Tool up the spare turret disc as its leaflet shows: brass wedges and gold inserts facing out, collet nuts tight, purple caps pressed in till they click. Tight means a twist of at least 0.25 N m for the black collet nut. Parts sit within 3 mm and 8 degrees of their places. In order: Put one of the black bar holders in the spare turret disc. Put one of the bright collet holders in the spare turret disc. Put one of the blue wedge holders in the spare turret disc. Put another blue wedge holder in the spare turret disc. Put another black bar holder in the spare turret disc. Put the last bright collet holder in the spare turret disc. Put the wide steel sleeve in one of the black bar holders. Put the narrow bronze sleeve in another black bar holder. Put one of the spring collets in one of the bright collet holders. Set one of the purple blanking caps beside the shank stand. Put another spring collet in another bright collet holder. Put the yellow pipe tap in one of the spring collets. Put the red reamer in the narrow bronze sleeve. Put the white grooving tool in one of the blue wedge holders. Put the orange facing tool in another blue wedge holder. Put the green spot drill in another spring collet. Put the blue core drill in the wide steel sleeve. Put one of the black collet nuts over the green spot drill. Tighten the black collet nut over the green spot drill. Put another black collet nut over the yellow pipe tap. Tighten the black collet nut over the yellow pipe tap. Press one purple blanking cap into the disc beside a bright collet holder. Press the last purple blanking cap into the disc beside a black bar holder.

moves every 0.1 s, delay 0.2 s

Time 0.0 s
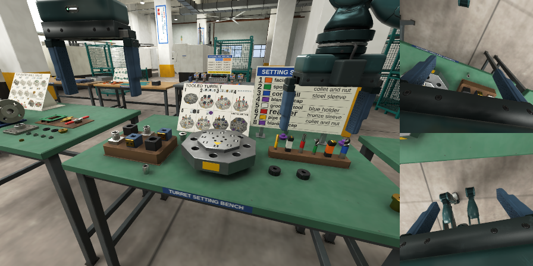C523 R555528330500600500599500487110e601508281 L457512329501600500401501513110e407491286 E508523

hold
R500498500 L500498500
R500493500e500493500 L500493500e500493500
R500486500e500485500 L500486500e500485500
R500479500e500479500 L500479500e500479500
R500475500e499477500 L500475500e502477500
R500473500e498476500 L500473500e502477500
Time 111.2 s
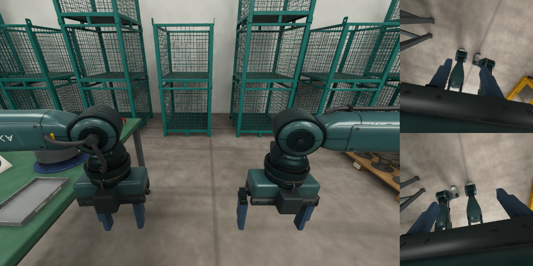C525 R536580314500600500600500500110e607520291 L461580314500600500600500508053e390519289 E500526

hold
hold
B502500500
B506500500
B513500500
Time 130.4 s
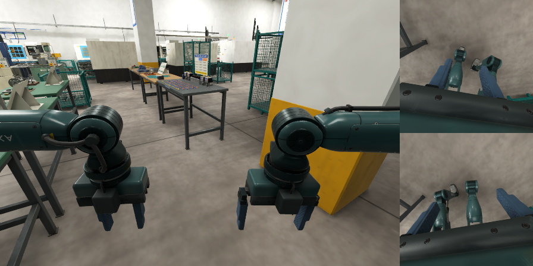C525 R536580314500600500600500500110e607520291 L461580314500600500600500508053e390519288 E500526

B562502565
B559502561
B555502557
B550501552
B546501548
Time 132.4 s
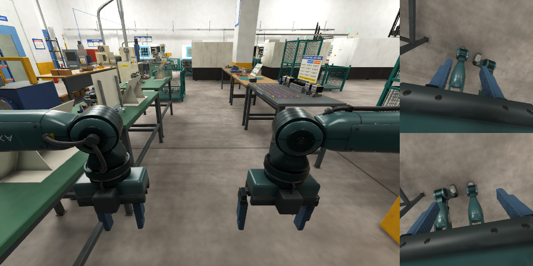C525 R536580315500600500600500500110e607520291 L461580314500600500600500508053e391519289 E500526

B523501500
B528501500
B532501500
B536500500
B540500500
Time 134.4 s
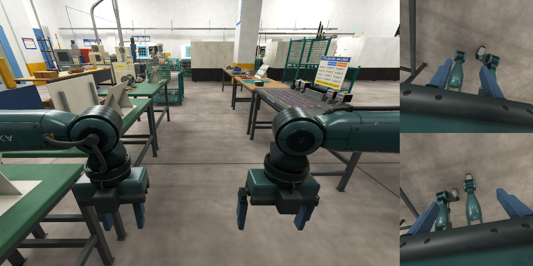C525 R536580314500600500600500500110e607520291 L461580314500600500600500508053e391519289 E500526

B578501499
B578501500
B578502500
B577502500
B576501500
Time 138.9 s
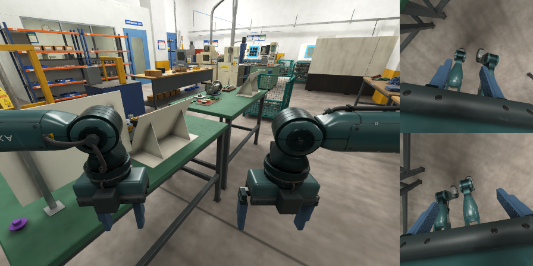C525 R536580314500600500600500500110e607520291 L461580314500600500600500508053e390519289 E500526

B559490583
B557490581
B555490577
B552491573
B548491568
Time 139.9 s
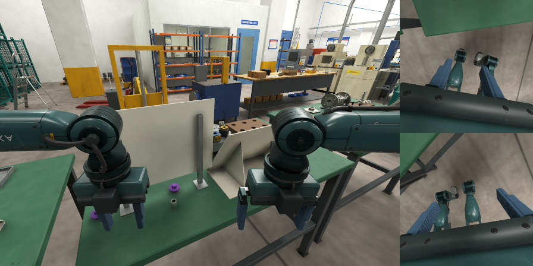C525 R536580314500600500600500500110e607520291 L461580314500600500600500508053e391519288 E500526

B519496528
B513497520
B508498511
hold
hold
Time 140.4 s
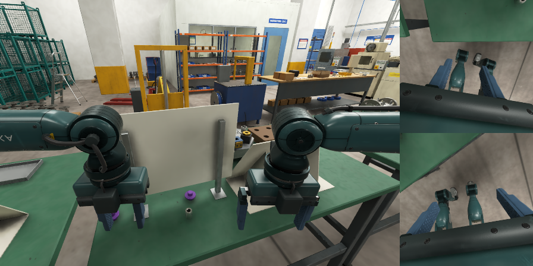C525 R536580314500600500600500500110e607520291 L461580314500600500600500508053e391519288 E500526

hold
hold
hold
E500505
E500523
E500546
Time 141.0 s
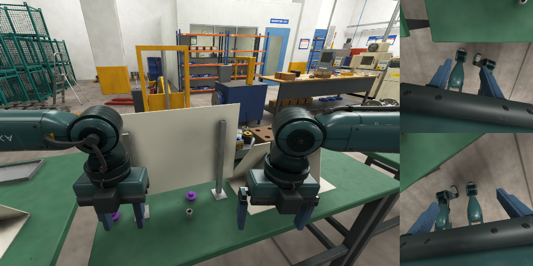C525 R536580314500600500600500500110e607520291 L461580314500600500600500508053e391519289 E500526

E500559
E500551
hold
hold
hold
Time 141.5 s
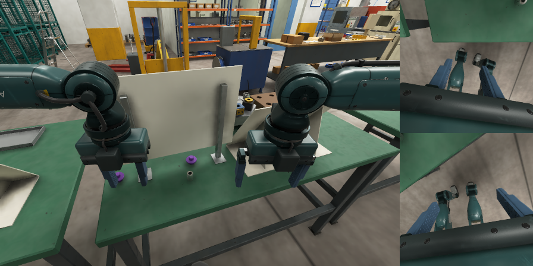C538 R536576316500600500600500500110e607516293 L461576316500600500600500509053e391515290 E500539

hold
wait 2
L499501501500500500507
L496504504502502500500
L491508508504504500500
L482516515508507500500
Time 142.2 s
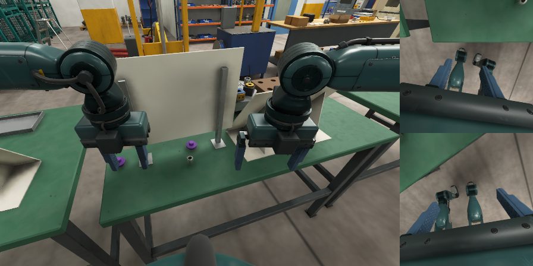C540 R536576317500600500600500501110e607515293 L460576316500600500600500508059e390515290 E500540

L474524523511510500500
L469530529514512499500
L466532532516513499500
L465532532517514498500
L465532532516515497500
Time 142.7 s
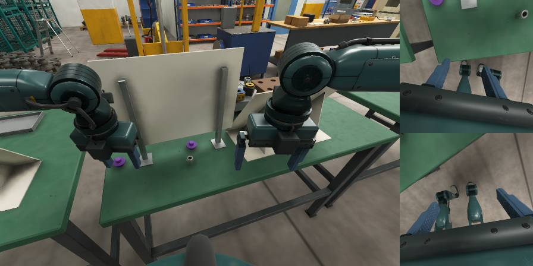C540 R536576317500600500600500501110e607515293 L448587327502598518600499492060e380525282 E500540

L466532533516515496500
L467532532516514495500e484518471
L469529530515513495500
L472525526514511495500
L479518519510508496500
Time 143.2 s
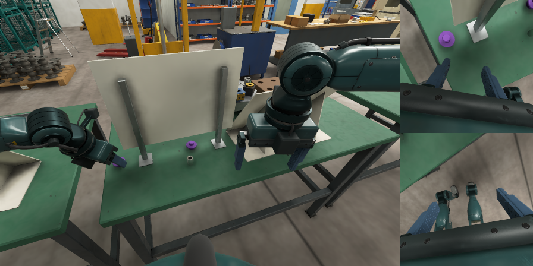C540 R536575317500600500600500501110e607515293 L430604343516589543594499466060e371535268 E500540

L487511512506505497500
L494505506503503499500
hold
hold
hold
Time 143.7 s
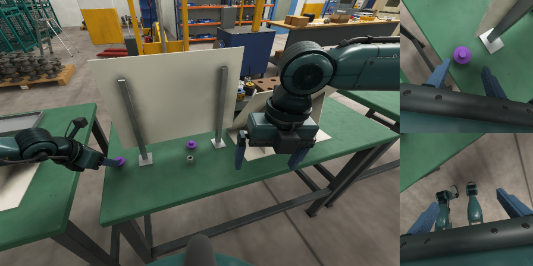C540 R536575317500600500600500501110e607515293 L422611350525582551589500455060e369538265 E500540

hold
hold
L501500500
hold
L501500500
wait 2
L499504504
L498509509
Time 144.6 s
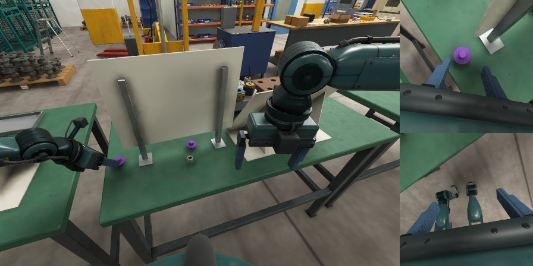C540 R536575317500600500600500501110e607515293 L423611350525582551590500456060e369538265 E500540

L499515512
L502518513500500499500
L504519513
L505518512
L504514509
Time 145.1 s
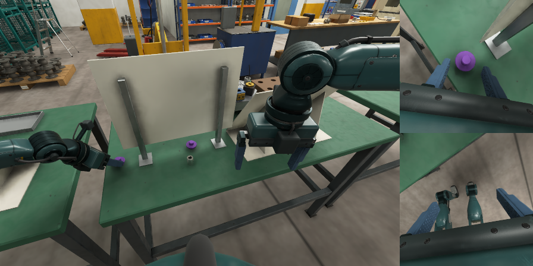C540 R536575317500600500600500501110e607515293 L423618356526582551590500455060e372540272 E500540

L503510507
hold
hold
L500500500
L500500500500500500460
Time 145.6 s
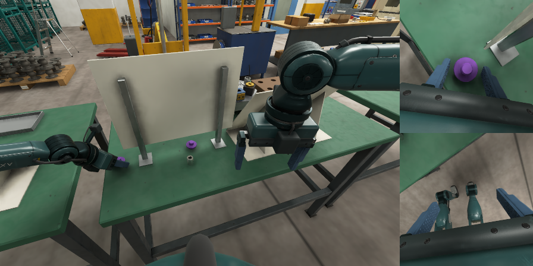C540 R536575317500600500600500501110e607515293 L424623359526582551590500455060e375542276 E500540

L500500500500500500460
L500500500500500500460
L500500500500500500460
L500500500500500500460
L500500500500500500490
L500500500500500500490
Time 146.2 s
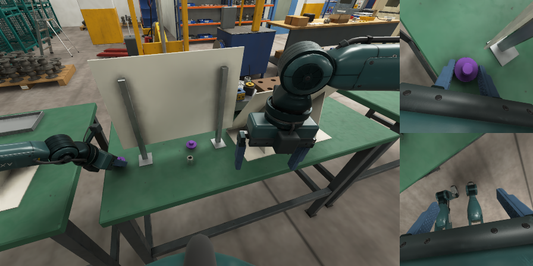C540 R536575317500600500600500501110e607515293 L424623359526582551590500455042e375542276 E500540

L500500500500500500490
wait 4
L498494499e499494499
L495488499500501500500
L492488503500508500500
L490493507500516500500
L489494516500518500500e503507504
L488497526500515500500e508513513
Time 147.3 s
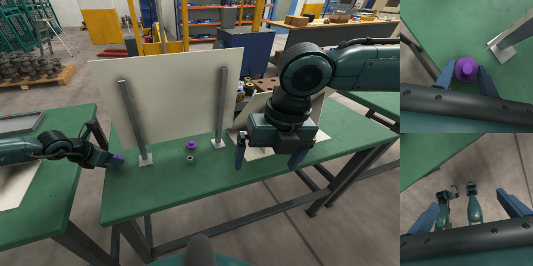C540 R536576317500600500600500500110e607515293 L421619361531582548584500446042e374540275 E500540

L489498534500509500500
L491499537501504500500
L495500531
L498500516
hold
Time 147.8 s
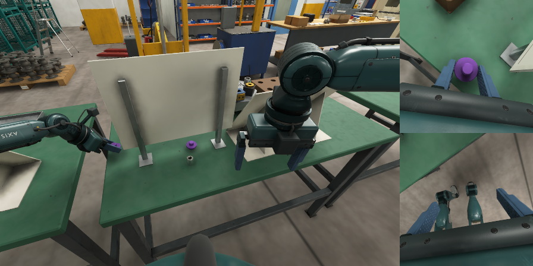C540 R536576317500600500600500500110e607515293 L416618376538582543575500434042e380546285 E500540

hold
hold
L499505501
L499510501
L500512500
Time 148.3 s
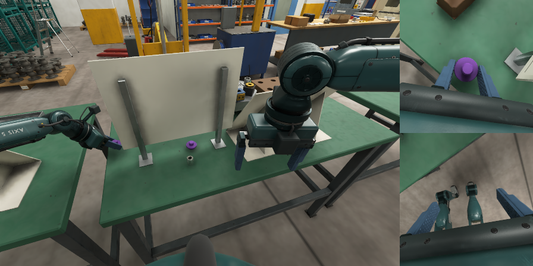C540 R536576317500600500600500501110e607515293 L416619378538582544575500434042e381546286 E500540

L500511500
L500508500
L500505500
L500503500
hold
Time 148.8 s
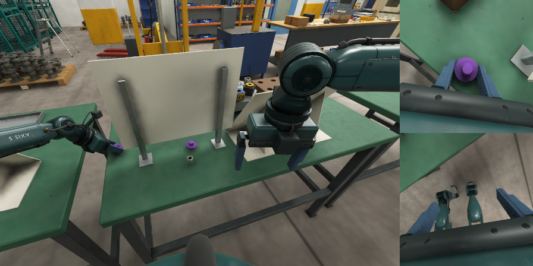C540 R536576317500600500600500501110e607515293 L416623378538582544575500434042e382549286 E500540

hold
R495503505500500500460 L500501500499500500514
R489507511500500500460 L500500500499500500510
R479513520500499500460
R470518528500498500460 L500498500
R462523534500498500460 L498496498
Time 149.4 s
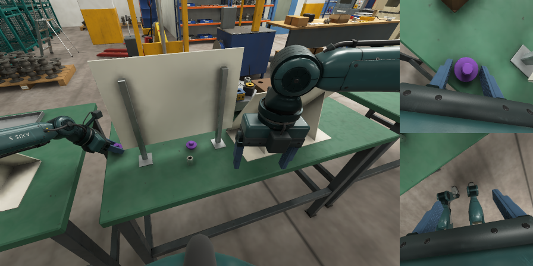C540 R531579321500600500600500501086e602516298 L416623378538582543575500434052e382549287 E500540

R459526538500499500463 L495492496
R457527539500499500500e452514526 L492485492
R457527539501498500500e450515522 L490479487
R457526539e447519519 L491479480
R458526539501499500500e447521514 L494485472
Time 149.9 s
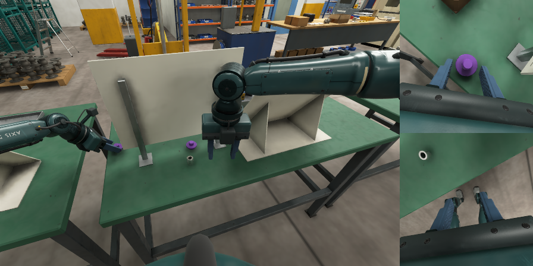C540 R510592340500600499600500504041e578523312 L413617374538582543575500434052e378545282 E500540

R461524537501498501500 L504492460
R465522533 L514497449
R474516524 L519500442
R484509515 L518499442499501501500
R493503508 L513491446497501503500
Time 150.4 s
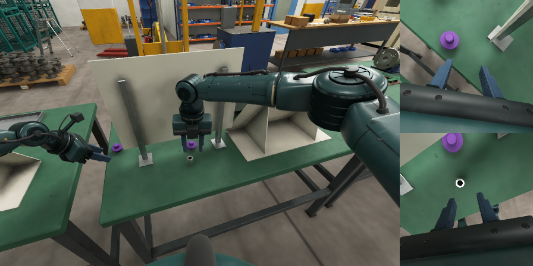C540 R491603357500600499600500506040e552535316 L416613352538582543575500434052e369541263 E500540

R498501503 L506481452493500506500
L495468460488500510500
L485457466484500514500
L481450469482500516500
L481449469481501516500
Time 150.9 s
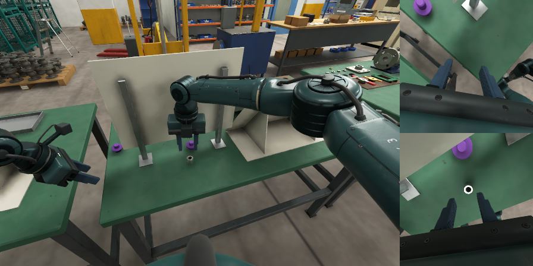C540 R489604360500600500600500506040e549536316 L417600328526592530575501434052e365540248 E500540

L482452471482501515500
L484458474484500513500
L488469482488500510500
L493480489492500506500
L497490495496500503500
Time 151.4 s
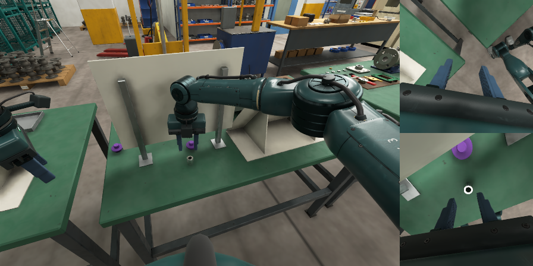C540 R489604360500600500600500506040e550536316 L409578314503600504575500434052e366536251 E500540

hold
hold
L500500500
R500501500
R502506500
R503513500
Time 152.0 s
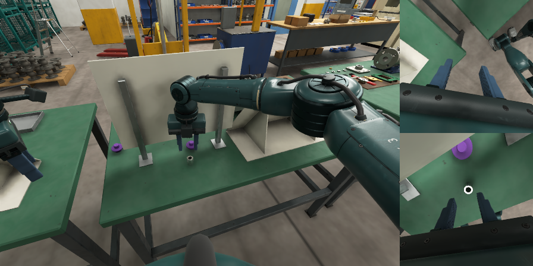C540 R489604360500600500600500506040e550536316 L408575313500600500575500434052e366535253 E500540

R503518500
R502521500
R501522500
R500521500
R500516500
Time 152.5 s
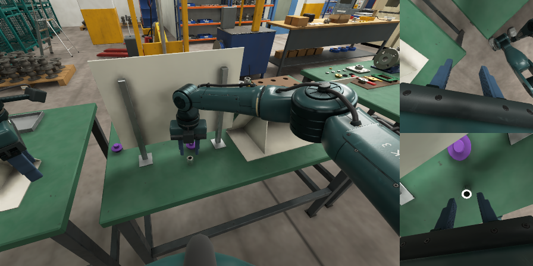C540 R491612359500600500600500506040e550541316 L408575313500600500575500434052e366535253 E500540

R500510500
R500505500
hold
hold
R500500500500500499460
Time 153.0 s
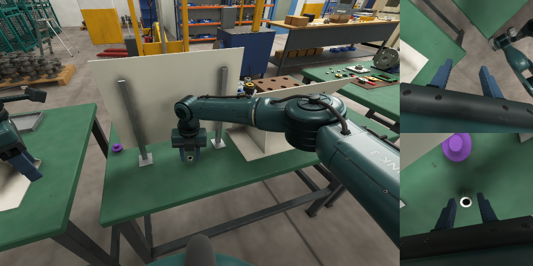C540 R491619360500600500600500506040e549544316 L408575313500600500575500434052e366535253 E500540

hold
hold
hold
hold
hold
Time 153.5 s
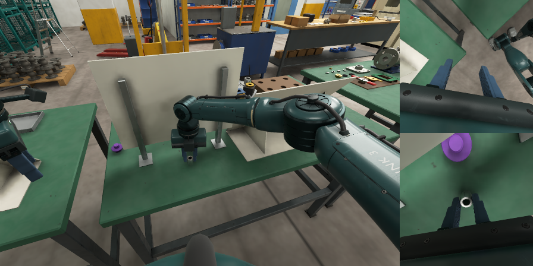C540 R491619359501600500600499506024e548544316 L408575313500600500575500434052e366535253 E500540

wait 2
R500493500e501492500
R502486499
R512478489
R524472478
R533468470
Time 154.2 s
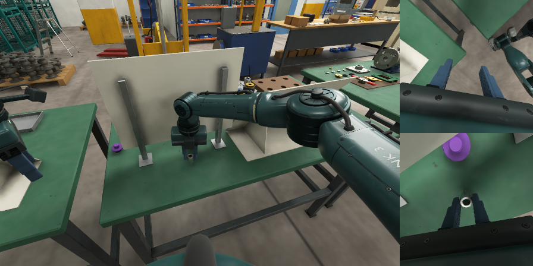C540 R493614358501600500600499506023e552540317 L408575313500600500575500434052e366535253 E500540

R537468466e551471493
R538468464e551472488
R539467464e549474484 Le500496500
R539467464e546477481
R538467465499500500500e545479477
